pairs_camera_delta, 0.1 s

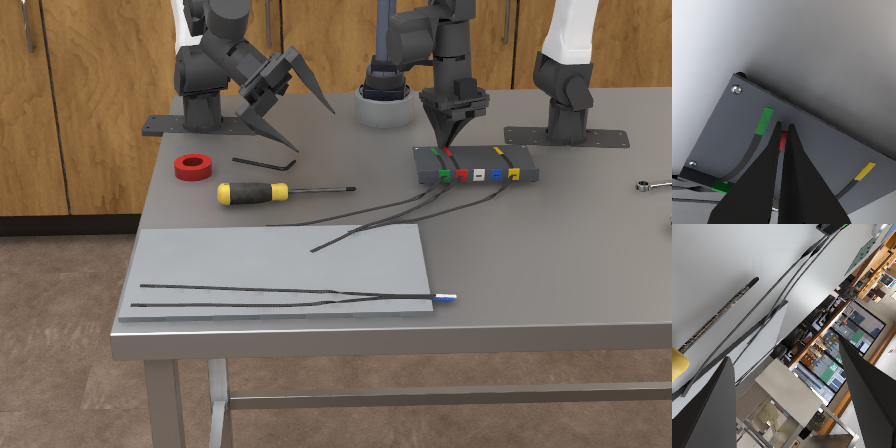R -37 -143 1651, 71 67 -24, 69 -73 0, 75. L 167 -129 1745, 8 94 34, 92 -20 33, 6. Camera 754, -1 -88 -48

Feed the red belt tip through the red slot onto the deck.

R: position x=+0 y=+0 z=+0 | L: position x=-1 y=-1 z=+3 rotation rx=+0.0 ry=-0.2 rz=-0.1 grip=-1
